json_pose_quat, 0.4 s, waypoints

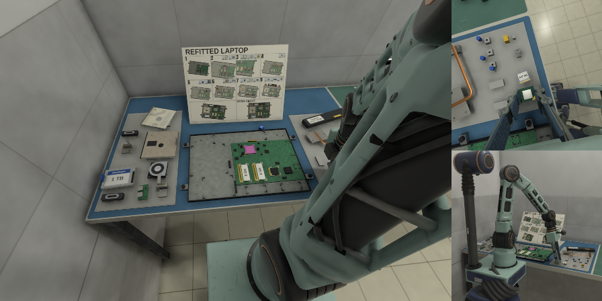R 261 -254 884, 0 -25 -97, -100 1 0, 33. Base. Head -6 52. Camera -5 127 1398, 61 -6 -79, -10 -99 0
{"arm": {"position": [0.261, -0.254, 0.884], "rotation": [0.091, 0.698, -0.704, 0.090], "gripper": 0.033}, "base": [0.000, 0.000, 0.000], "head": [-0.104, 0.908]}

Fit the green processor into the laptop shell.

{"arm": {"position": [0.278, -0.225, 0.903], "gripper": 0.027}}
